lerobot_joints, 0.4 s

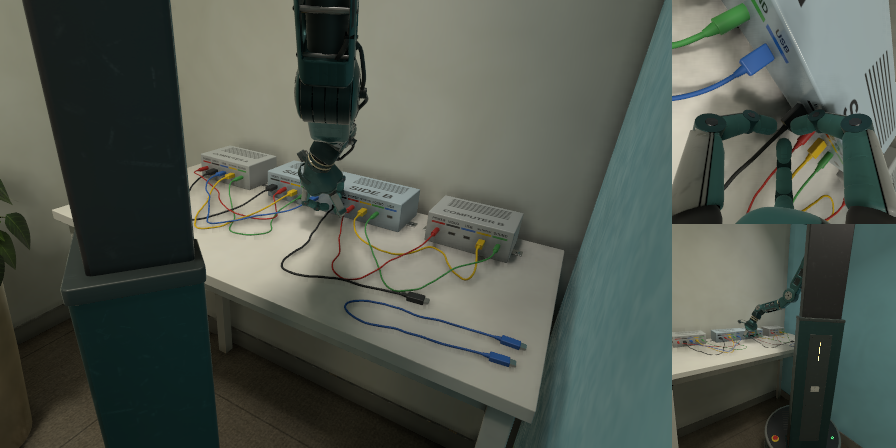R joints -61 20 53 30 -53 64, 312 435 37, 45 27 -85, 83 -48 29, 20, tips 0 -18 137, 15 9 136, -17 10 137. Torso joints 840. Base. Camera -100 -453 454, 39 82 -43, 91 -40 5
{"j1.pos": -61.4, "j2.pos": 19.7, "j3.pos": 52.9, "j4.pos": 30.5, "j5.pos": -53.3, "j6.pos": 63.8, "grip.pos": 13, "thumb_x.pos": 0.0, "thumb_y.pos": -17.7, "thumb_z.pos": 136.8, "index_x.pos": 15.2, "index_y.pos": 8.8, "index_z.pos": 136.2, "middle_x.pos": -16.6, "middle_y.pos": 9.6, "middle_z.pos": 136.6, "t1.pos": 840.5, "forward.pos": 0.0, "left.pos": 0.0, "turn_left.pos": 0.0}

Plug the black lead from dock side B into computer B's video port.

{"j1.pos": -62.6, "j2.pos": 12.7, "j3.pos": 69.0, "j4.pos": 27.1, "j5.pos": -61.2, "j6.pos": 70.6, "grip.pos": 15, "thumb_x.pos": 0.0, "thumb_y.pos": -18.4, "thumb_z.pos": 136.4, "index_x.pos": 17.2, "index_y.pos": 9.8, "index_z.pos": 136.3, "middle_x.pos": -16.4, "middle_y.pos": 10.1, "middle_z.pos": 136.8, "t1.pos": 840.4, "forward.pos": 0.1, "left.pos": 0.0, "turn_left.pos": 0.0}
